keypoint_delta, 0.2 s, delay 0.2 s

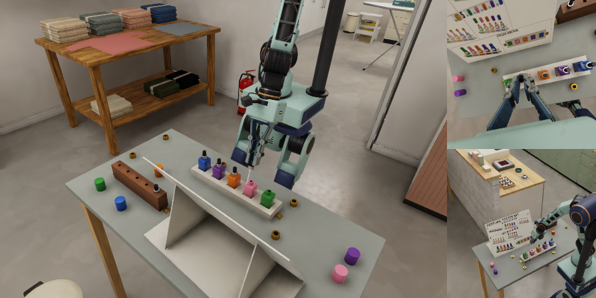R 102 524 692, -18 93 -32, -78 6 63, 11. Base. Camera 701, 1 58 81, 100 -2 0

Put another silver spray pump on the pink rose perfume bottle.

R484492471524517560541514546
